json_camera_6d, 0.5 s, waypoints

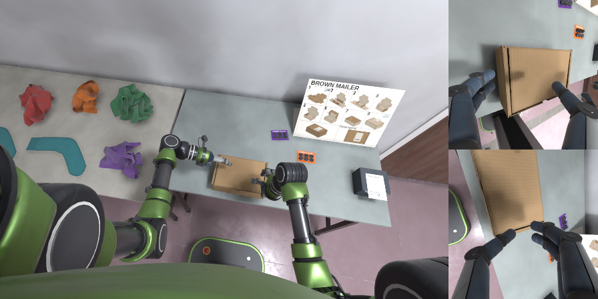R 163 126 893, -10 -8 99, 24 -97 -5, 24, tips 0 -21 146, 12 20 146, -12 21 147. L -28 58 961, 53 29 80, 83 2 -56, 94, tips 0 57 146, 12 -54 147, -12 -55 147. Base. Camera 1784, 0 -46 -89
{"right": {"position": [0.163, 0.126, 0.893], "rotation": [-0.965, -0.234, -0.121, 0.242, -0.969, -0.053], "gripper": 0.024, "thumb": [0.000, -0.021, 0.146], "index": [0.012, 0.020, 0.146], "middle": [-0.012, 0.021, 0.147]}, "left": {"position": [-0.028, 0.058, 0.961], "rotation": [0.182, -0.956, 0.232, 0.829, 0.023, -0.559], "gripper": 0.094, "thumb": [0.000, 0.057, 0.146], "index": [0.012, -0.054, 0.147], "middle": [-0.012, -0.055, 0.147]}, "base": [0.000, 0.000, 0.000]}

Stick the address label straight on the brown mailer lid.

{"right": {"position": [0.295, 0.097, 0.871], "rotation": [-0.909, -0.256, -0.328, 0.337, -0.916, -0.219], "gripper": 0.025, "thumb": [0.000, -0.022, 0.146], "index": [0.012, 0.021, 0.146], "middle": [-0.012, 0.022, 0.147]}, "left": {"position": [-0.005, 0.051, 0.955], "rotation": [0.192, -0.938, 0.288, 0.801, -0.019, -0.598], "gripper": 0.076, "thumb": [0.000, 0.047, 0.146], "index": [0.012, -0.044, 0.147], "middle": [-0.012, -0.046, 0.147]}, "base": [0.000, 0.000, 0.000]}
